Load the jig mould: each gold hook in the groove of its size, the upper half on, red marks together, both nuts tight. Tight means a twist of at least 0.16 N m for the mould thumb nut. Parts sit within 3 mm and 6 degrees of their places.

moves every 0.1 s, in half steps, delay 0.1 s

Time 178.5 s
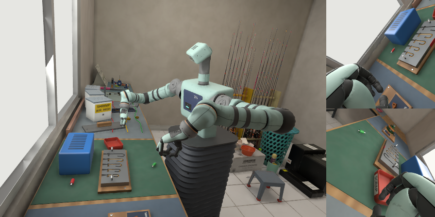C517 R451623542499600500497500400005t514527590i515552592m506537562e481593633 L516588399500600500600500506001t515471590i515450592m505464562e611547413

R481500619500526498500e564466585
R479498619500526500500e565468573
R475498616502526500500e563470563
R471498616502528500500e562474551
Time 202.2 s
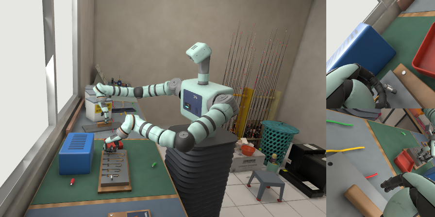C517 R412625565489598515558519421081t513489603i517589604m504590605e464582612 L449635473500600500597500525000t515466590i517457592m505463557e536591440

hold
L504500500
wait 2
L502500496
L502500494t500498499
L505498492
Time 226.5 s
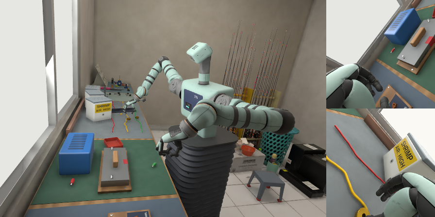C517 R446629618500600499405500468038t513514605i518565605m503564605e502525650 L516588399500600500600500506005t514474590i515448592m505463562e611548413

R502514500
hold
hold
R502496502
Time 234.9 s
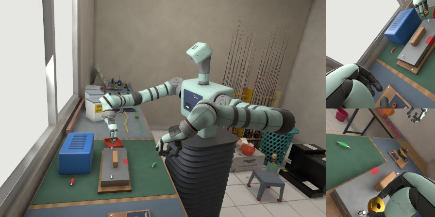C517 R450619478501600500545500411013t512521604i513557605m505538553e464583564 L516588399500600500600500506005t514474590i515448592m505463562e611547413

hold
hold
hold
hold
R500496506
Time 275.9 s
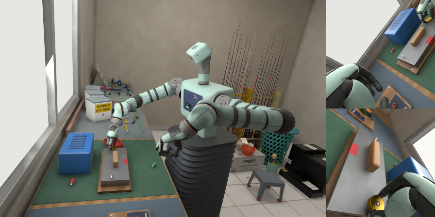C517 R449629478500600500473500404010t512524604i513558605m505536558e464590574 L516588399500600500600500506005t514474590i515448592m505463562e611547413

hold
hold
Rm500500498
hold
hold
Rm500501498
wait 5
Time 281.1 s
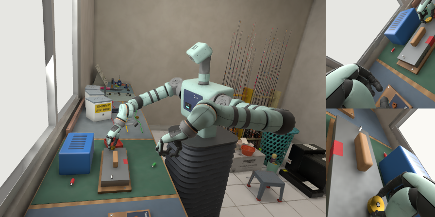C517 R450629478500600500446500416010t508524604i515557605m505538553e465592572 L516588399500600500600500506005t514474590i515448592m505463562e611547413

R500496502500498500500
Rt516537479
hold
hold
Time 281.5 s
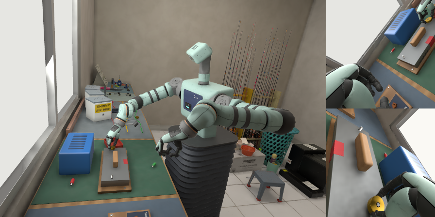C517 R450629478500600500447500415011t508524604i515557605m505538553e465592572 L516588399500600500600500506005t514474590i515448592m505463562e611547413

Rt517537479i506463480
Rt512525491i502475490
Rt502505499i500496499
Rt500499500i501501500
Ri501502500
Rt501499500i501502500
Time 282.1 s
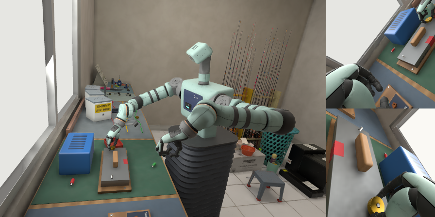C517 R450629478500600500447500415014t507521604i515559605m505538553e465592572 L516588399500600500600500506005t514474590i515448592m505463562e611547413

R502498504t501498500i501502500
Rt502491500i500507500m500499503
Rt504489500i499512500m500499506
Ri498509500m500499506
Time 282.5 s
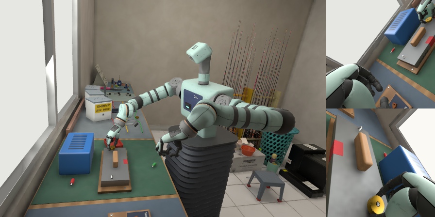C517 R450629478500600500447500415021t509517604i515564606m505537555e465592572 L516588399500600500600500506005t514474590i515448592m505463562e611547413

Rt503496500m500500505
Ri499499500m500500504
Ri499497500
hold
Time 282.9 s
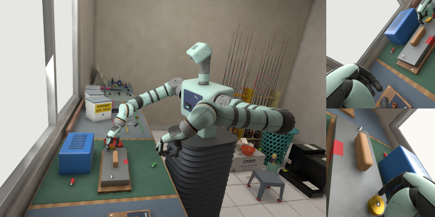C517 R450629478500600500447500415030t512510604i513570606m505536561e465592572 L516588399500600500600500506005t514474590i515448592m505463562e611547413

hold
hold
hold
hold
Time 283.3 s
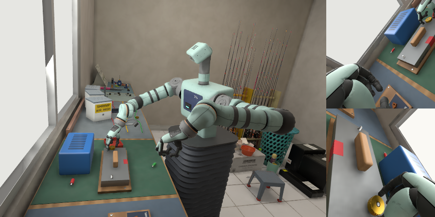C517 R450629478500600500447500415029t512510604i513568606m505536562e465592572 L516588399500600500600500506005t514474590i515448592m505463562e611547413

hold
hold
hold
hold
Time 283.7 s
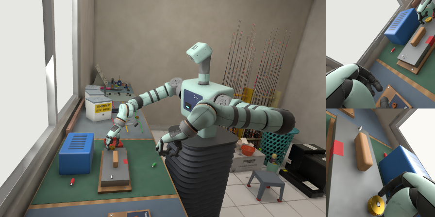C517 R450629478500600500447500415029t512510604i513568606m505536562e465592572 L516588399500600500600500506005t514474590i515448592m505463562e611547413

hold
hold
hold
hold
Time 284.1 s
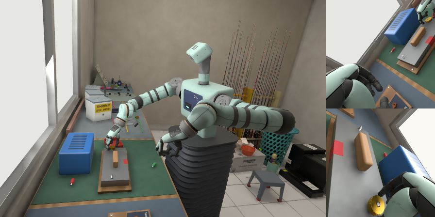C517 R450629478500600500447500415029t512510604i513568606m505536562e465592572 L516588399500600500600500506005t514474590i515448592m505463562e611547413

hold
R500496502500494500500
R500496502500488500500
R502496502498488500500
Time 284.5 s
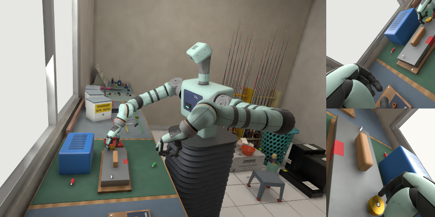C517 R450629478500600500449500414029t512510604i513568606m505536562e465591573 L516588399500600500600500506005t514474590i515448592m505463562e611547413

R502496504498488500500
R500498504500486500500
R500498502500486500500
R502496502500488500500
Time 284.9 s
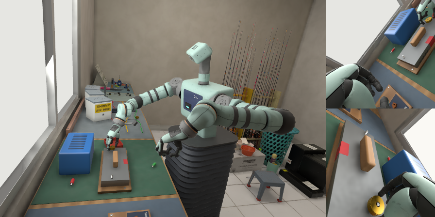C517 R450629478500600500458500409029t512510604i513568606m505536562e465591573 L516588399500600500600500506005t514474590i515448592m505463562e611547413

R502496502500488500500
R500496502500486500500
R500496502500486500500
R502498504500488500500
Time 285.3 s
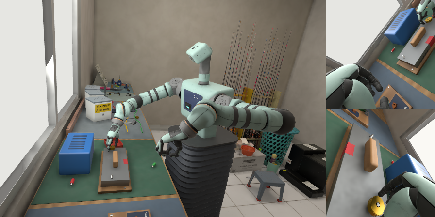C517 R449629478500600500468500405029t512510604i513568606m505536562e464590574 L516588399500600500600500506005t514474590i515448592m505463562e611547413

R502498504500488500500
R500496502
hold
hold
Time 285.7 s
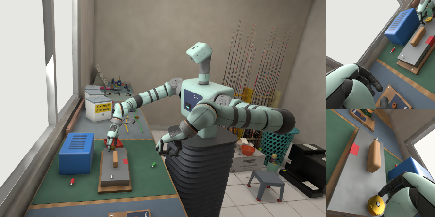C517 R449629478500600500474500403029t512510604i513568606m505536562e464590574 L516588399500600500600500506005t514474590i515448592m505463562e611547413

hold
hold
R502484502
R502468504
R499452512
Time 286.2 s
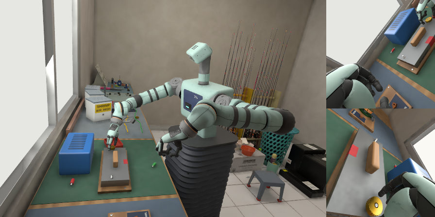C517 R450626478500600500474500403029t512510604i513568606m505536562e464589574 L516588399500600500600500506005t514474590i515448592m505463562e611547413

R494440528
R483442559500504500500
R475450590500510500500
R470458608500512500500
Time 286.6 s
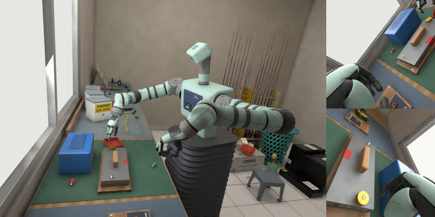C517 R446614490499600500470500405029t512510604i513568606m505536562e460583585 L516588399500600500600500506005t514474590i515448592m505463562e611547413

R469464612500512498500
R469464612500514498500
R467464612500514500500
R467466612500514500500
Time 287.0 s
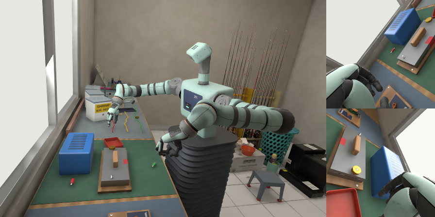C517 R439606514499600499461499408029t512510604i513568606m505536562e461576608 L516588399500600500600500506005t514474590i515448592m505463562e611547413

R467466612502514498500
R469466614502514498500
R469466614500514498500
R467466612500512500500
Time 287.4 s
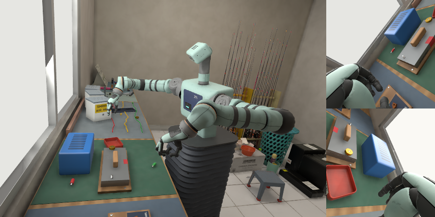C517 R432599538500600499451499413029t512510604i513568606m505536562e468567628 L516588399500600500600500506005t514474590i515448592m505463562e611547413

R467464610502512500500
R469464610502514498500
R472466606500514500500e548454552
R475470590500510500500e543458539
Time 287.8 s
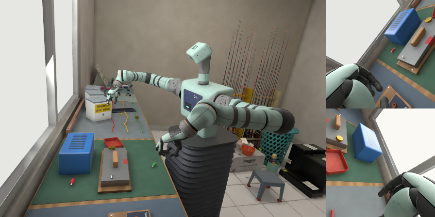C517 R425592562500600499443499418029t512510604i513568606m505536562e479555643 L516588399500600500600500506005t514474590i515448592m505463562e611548413

R480476573502506500500
R486482553
R493492534
R497492516
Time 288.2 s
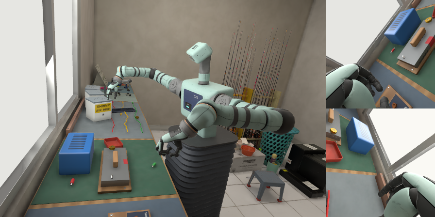C517 R421588574500600500441499419029t512510604i513568606m505536562e485547647 L516588399500600500600500506005t514474590i515448592m505463562e611548413

R500496506
hold
hold
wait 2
R504498500
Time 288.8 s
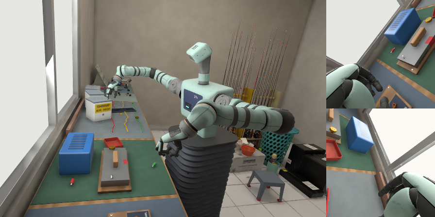C517 R421588575500600500441500419029t512510604i513568606m505536562e485547647 L516588399500600500600500506005t514474590i515448592m505463562e611548413

hold
R504498500
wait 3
R502496500e490532497
Re488564501
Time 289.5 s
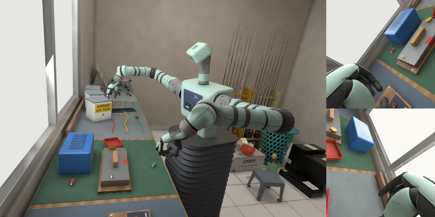C517 R421588575500600500441500419029t512510604i513568606m505536562e484549647 L516588399500600500600500506005t514474590i515448592m505463562e611548413

Re488582497
Re483588487
Re482592477
Re482594469
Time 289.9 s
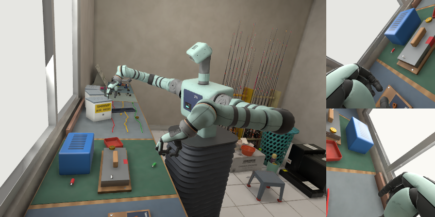C517 R421588575500600500441500419029t512510604i513568606m505536562e481568644 L516588399500600500600500506005t514474590i515448592m505463562e611548413

R502496500500500500500e481586458
Re487562465
hold
hold
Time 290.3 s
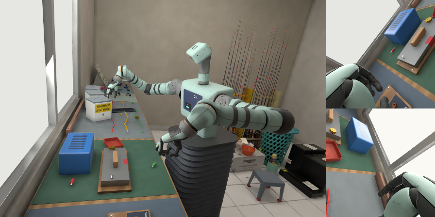C517 R421588575500600499441499419029t512510604i513568606m505536562e479581638 L516588399500600500600500506005t514474590i515448592m505463562e611548413

hold
R513506515
R524518532500496500500
R536528553500486500500e542532527
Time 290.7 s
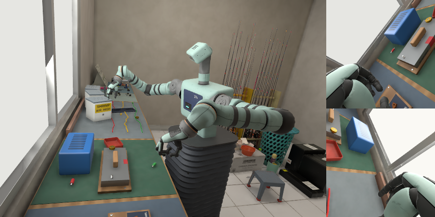C517 R423590577500600500441499419029t512510604i513568606m505536562e482582641 L516588399500600500600500506005t514474590i515448592m505463562e611548413

R547538568500478500500e556540530
R552544576500472500500e564542531
R556546581502470498500e566538527
R556548581502468498500
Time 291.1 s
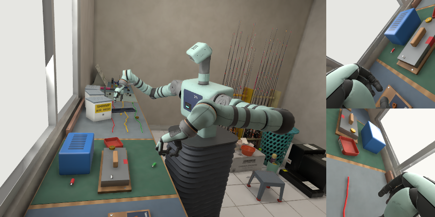C517 R433599592499600499456499410029t512510604i513568606m505536562e497592648 L516588399500600500600500506005t514474590i515448592m505463562e611548413

R556548579502468498500
R558548581502468498500
R558548581502468498500e561518517
R556548581500468500500e557516512
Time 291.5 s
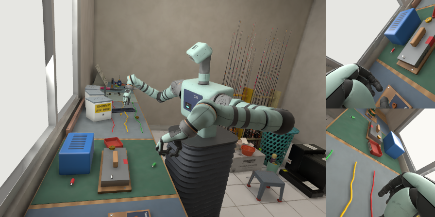C517 R445610609499600500479500402029t512510604i513568606m505536562e512597653 L516588399500600500600500506005t514474590i515448592m505463562e611548413

R556548581502468500500e553506514
R554546578502470498500e549502512
R551546572502474498500
R538548553502484498500
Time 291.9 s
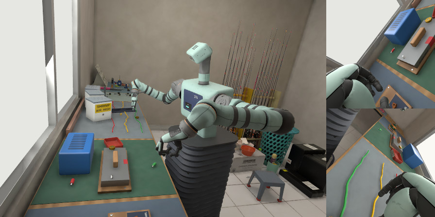C517 R457621627499600500501500400029t512510604i513568606m505536562e524599655 L516588399500600500600500506005t514474590i515448592m505463562e611548413

R524550532
R513540515
R506526504
R502512500
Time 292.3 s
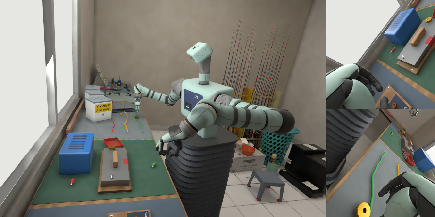C517 R461631633500600500506500400029t512510604i513568606m505536562e527603653 L516588399500600500600500506005t514474590i515448592m505463562e611548413

hold
hold
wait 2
R500498500
hold
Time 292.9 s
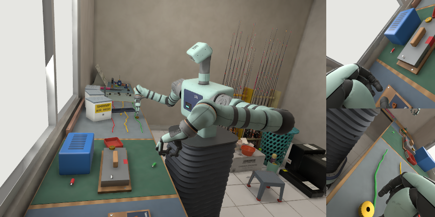C517 R461632633500600500506500400029t512510604i513568606m505536562e527603653 L516588399500600500600500506005t514474590i515448592m505463562e611548413

R500496502
hold
hold
R502498500
R502504500
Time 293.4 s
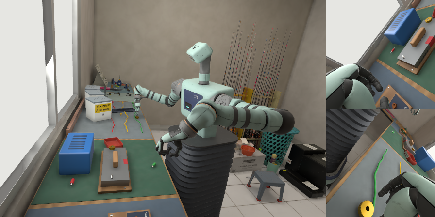C517 R461632633500600500506500400029t512510604i513568606m505536562e527603653 L516588399500600500600500506005t514474590i515448592m505463562e611548413

R502516498498500502500e499520486
R502524498e499526482
R502526500
R502522500
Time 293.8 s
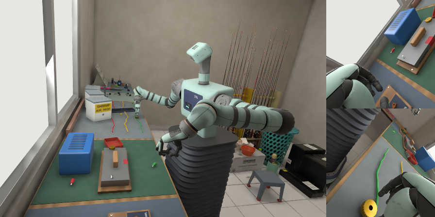C517 R461636633500600499506499400029t512510604i513568606m505536562e527607650 L516588399500600500600500506005t514474590i515448592m505463562e611548413

R502514500
R502508500
hold
hold
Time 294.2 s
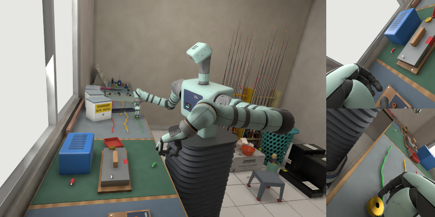C517 R461639633499600499506500400029t512510604i513568606m505536562e527609649 L516588399500600500600500506005t514474590i515448592m505463562e611548413

hold
Rt500505501i500495500
hold
Ri500495500
Rt500505500i500494500
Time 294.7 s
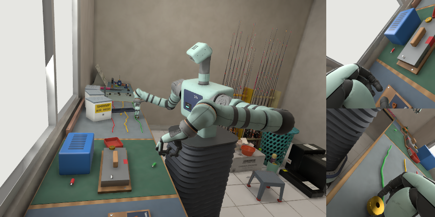C517 R461639633499600500506500400023t512514605i513564606m505536562e527609649 L516588399500600500600500506005t514474590i515448592m505463562e611548413

Rt500505500i500494500
Rt500506500i500494500
Rt500506500i500493500
Rt500502499i500498499
